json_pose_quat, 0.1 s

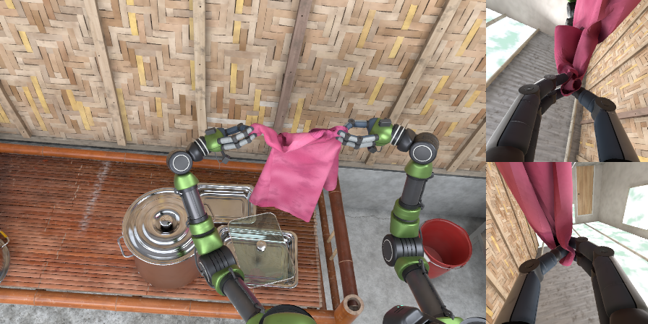R 632 68 871, -19 98 0, -98 -19 0, 0, tips 0 -3 145, 12 3 146, -12 5 148. L 657 327 821, -4 -86 50, 96 -17 -22, 0, tips 0 6 146, 12 -7 148, -12 -6 147. Camera -176 384 1783, 60 -3 -80, 4 -100 7
{"right": {"position": [0.632, 0.068, 0.871], "rotation": [0.451, -0.544, 0.451, 0.546], "gripper": 0.000, "thumb": [0.000, -0.003, 0.145], "index": [0.012, 0.003, 0.146], "middle": [-0.012, 0.005, 0.148]}, "left": {"position": [0.657, 0.327, 0.821], "rotation": [0.513, 0.313, 0.389, -0.698], "gripper": 0.000, "thumb": [0.000, 0.006, 0.146], "index": [0.012, -0.007, 0.148], "middle": [-0.012, -0.006, 0.147]}}

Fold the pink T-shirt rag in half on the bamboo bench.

{"right": {"position": [0.639, 0.066, 0.847], "rotation": [0.463, -0.534, 0.463, 0.536], "thumb": [0.000, 0.026, 0.126], "index": [0.012, -0.018, 0.134], "middle": [-0.012, -0.021, 0.133]}, "left": {"position": [0.660, 0.338, 0.874], "rotation": [0.508, 0.301, 0.457, -0.665], "thumb": [0.000, -0.025, 0.126], "index": [0.012, 0.020, 0.133], "middle": [-0.012, 0.019, 0.133]}}
